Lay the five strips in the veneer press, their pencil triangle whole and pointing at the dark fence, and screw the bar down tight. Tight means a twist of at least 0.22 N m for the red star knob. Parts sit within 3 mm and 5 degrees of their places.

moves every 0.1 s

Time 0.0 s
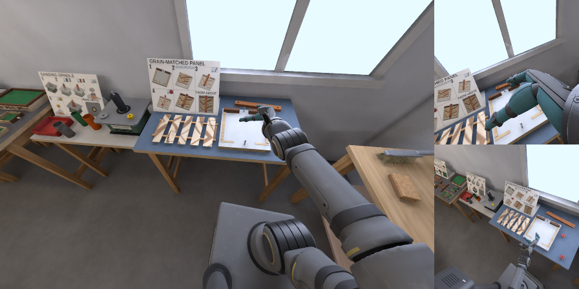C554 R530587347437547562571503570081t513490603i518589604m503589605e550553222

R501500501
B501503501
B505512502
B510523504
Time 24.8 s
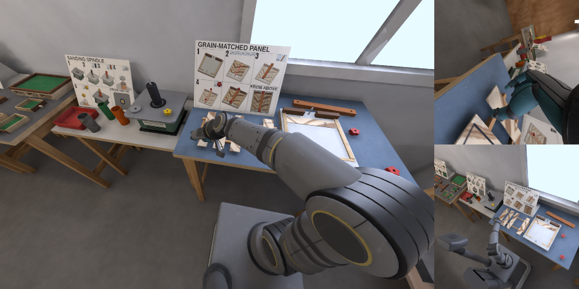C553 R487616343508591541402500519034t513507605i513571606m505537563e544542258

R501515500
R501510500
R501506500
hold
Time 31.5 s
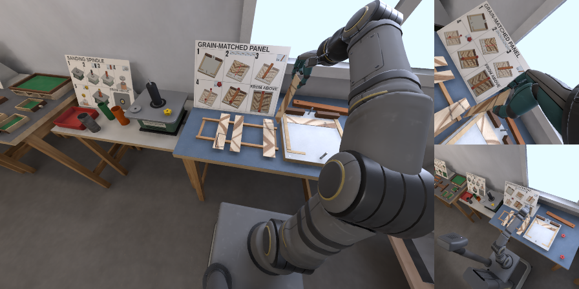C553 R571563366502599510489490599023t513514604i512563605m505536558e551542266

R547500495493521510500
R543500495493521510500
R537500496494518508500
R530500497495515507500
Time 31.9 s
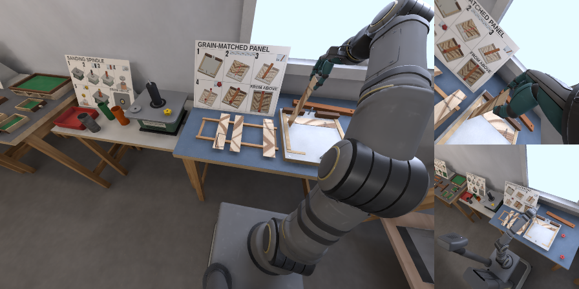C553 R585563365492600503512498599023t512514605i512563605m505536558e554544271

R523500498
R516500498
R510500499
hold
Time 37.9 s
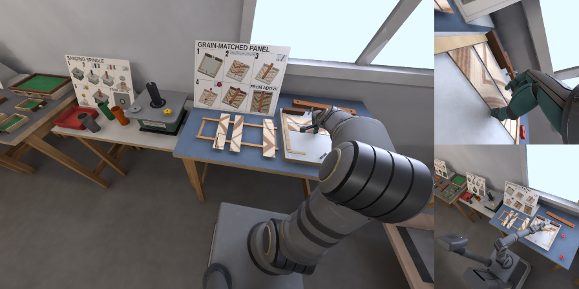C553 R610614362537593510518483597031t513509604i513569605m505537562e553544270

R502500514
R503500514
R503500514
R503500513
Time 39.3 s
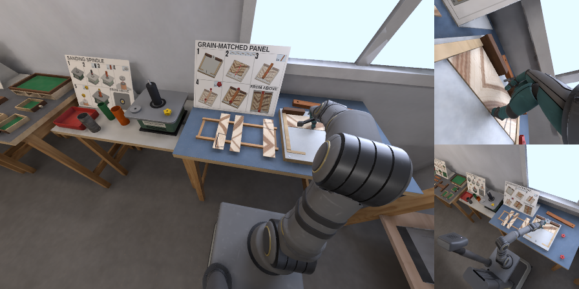C553 R610620367536593510518483597030t513510605i513569605m505537562e552552274

R463497499t500499499
R468504501
R480508503t500499500
R491506506
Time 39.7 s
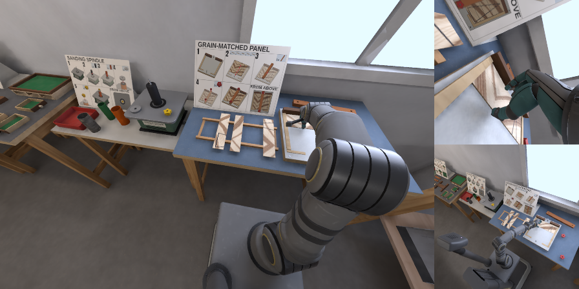C553 R598613368536593510517483597031t513509604i513569605m505537562e548544272

R497504508
R500501510
R501500508
R502500506
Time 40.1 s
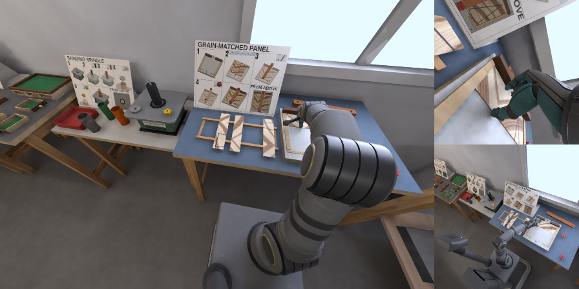C553 R597614371536593510517483597032t513509605i513569605m505537562e548545274

hold
hold
hold
R500489497500498500500t500498499i500503500
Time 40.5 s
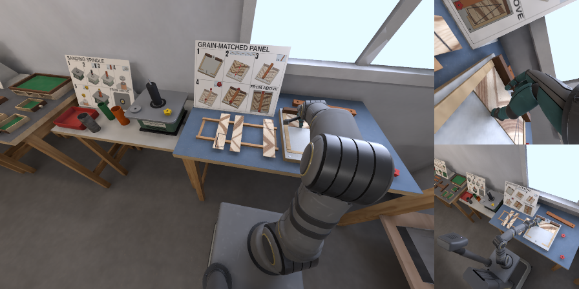C553 R598614372536593510518483597032t512509605i513569605m505537562e548545275

R499477495500495499500t500494499i500506500
R499465493499489499500t500494500
R497460494499483498500t500496500
R493466495498479498500
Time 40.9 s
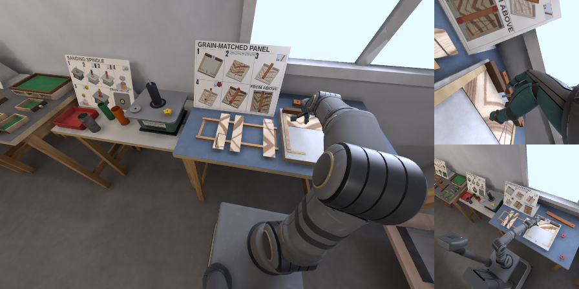C553 R597605370536592512508484598040t512503604i513574605m505537562e550543269

R487476495499476498500
R482488494498476498500
R479495493499475497500
R477499493498476497500
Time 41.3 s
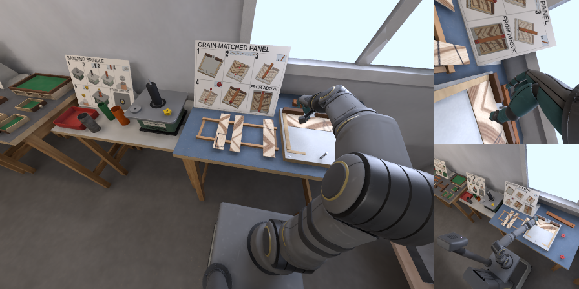C553 R591599368534591521477486596040t512503604i513575605m505537562e551542264

R477500493498476497500
R478501493498476498500
R478501492499475498500
R478501491499475498500
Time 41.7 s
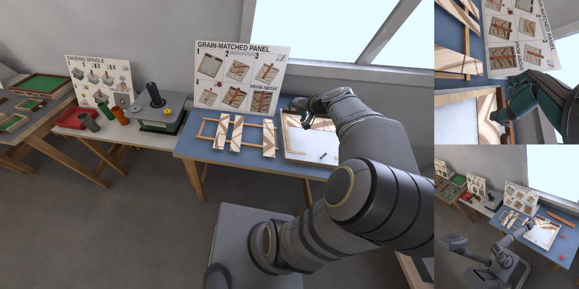C553 R583599365530591529452489587040t512503604i513575605m505537562e551542262

R479501491499476497500
R479501490498476497500
R479501489498476498500
R480501488498476498500
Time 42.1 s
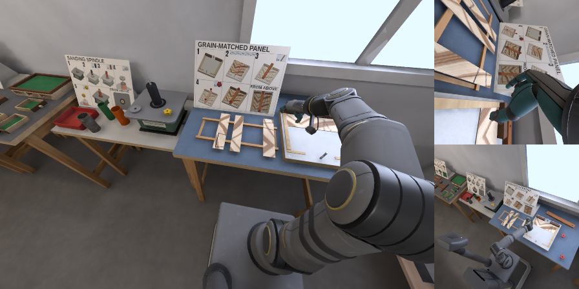C553 R577599362525591534432492573040t512503604i513575605m505537562e551542261

R480501488498476498500
R480501488498476498500
R480502488498476498500
R481504488498477498500
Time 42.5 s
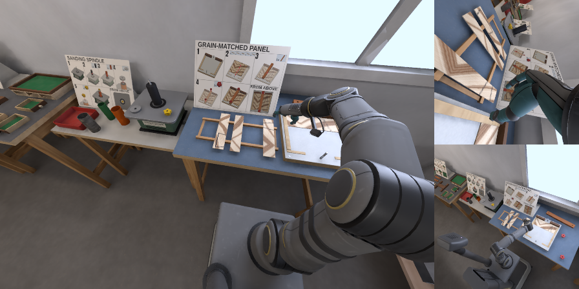C553 R569600358517591539413496549040t512503604i513575605m505537562e551542261

R482506489498478498500
R482512490498480498500
R483519491498482498500
R485527492498484498500
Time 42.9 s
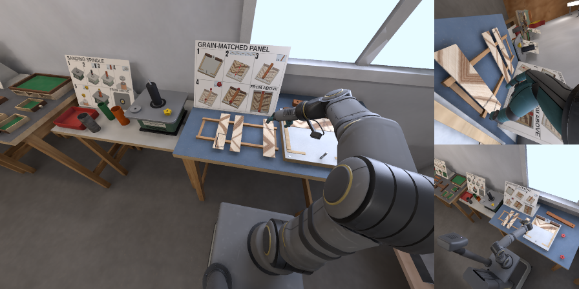C553 R563604355511591540404499528040t512503604i513575605m505537562e551542263

R487531493498487499500
R491528495499492499500
R495522498
R499513499
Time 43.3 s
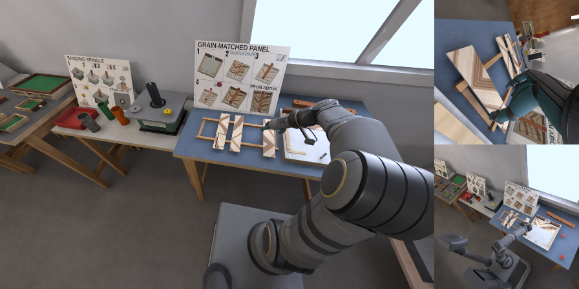C553 R560613353508591540402500519040t512503604i513575605m505537562e551543265

R500507500500499500500
R501502500
hold
hold
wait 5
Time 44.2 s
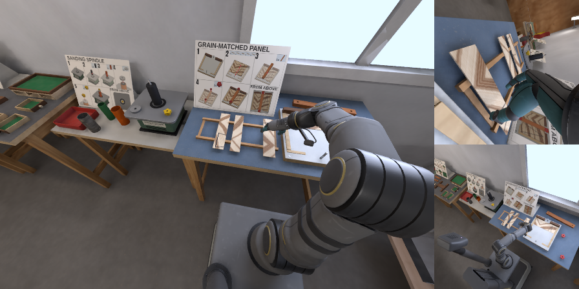C553 R560614353508591540402500518040t512503604i513575605m505537562e551543266

R500506500
R500512499
R500515499500501500500
R500514500
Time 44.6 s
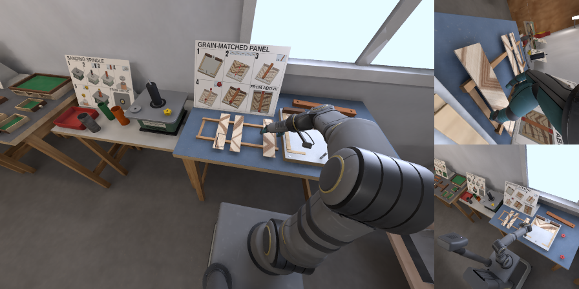C553 R560618353508591540402500519040t512503604i513575605m505537562e552543267

R500510500
R501506500
R501503500
hold
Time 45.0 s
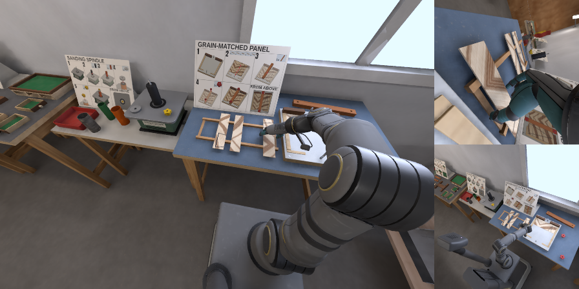C553 R560620353508591540402500519040t512503604i513575605m505537562e552543268

hold
Rt500504500i500496500
Rt500506500i500495500
Rt500504500i500497500
Rt500504500i500496500
Rt500502500i500496500
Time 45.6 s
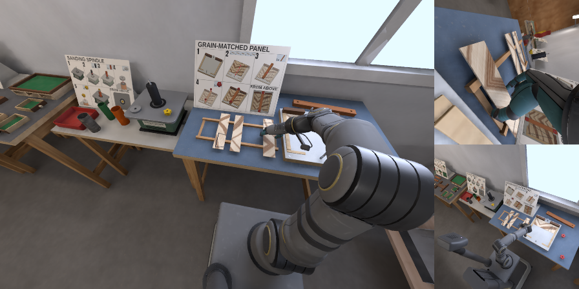C553 R560620353508591540402500519033t512508604i513570605m505537562e552543268

Rt500504500i500495500
Rt500501500i500499500
Rt501505500i501495500
Rt501510500i501491500m500500498
Rt501513499i501487499m500500497
hold
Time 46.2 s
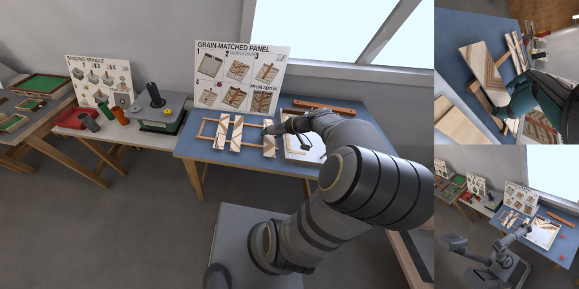C553 R560620353508591540402500519028t513511604i513566605m505537559e552543268

Rt501514498i501487498m500500497
R500499501
R500494500m500500497
R501488500
R503479500
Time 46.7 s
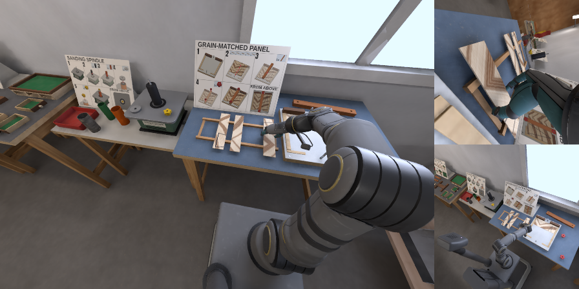C553 R560618353508591540402500519028t513511604i513567605m505537556e552543267

R504471501t500513498m500500498
R506464501
R506462501
R505472500m500501498
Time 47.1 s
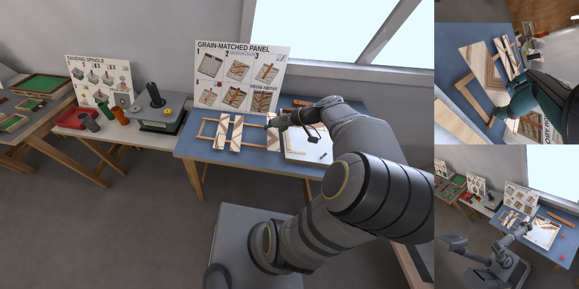C553 R561608353508591540402500519028t512511604i513567605m505537555e551542264

hold
R501494500
hold
hold
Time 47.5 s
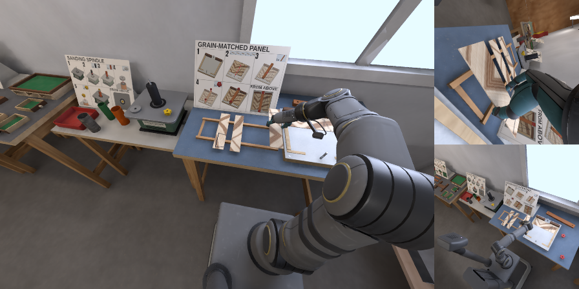C553 R562604353508591540402500519028t512511604i513567605m505538553e551542263

hold
R508500500500507501500
R515500499500515502500
R521500498500521502500
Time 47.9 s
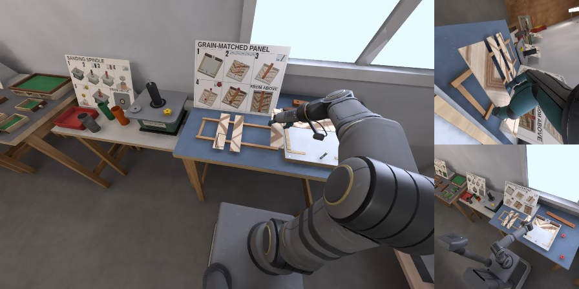C553 R564604352511591539404499528028t512511604i513567605m505538553e551542262

R523499498500523502500
R524499499500524502500
R525499499499524502500
R524499499499524501500
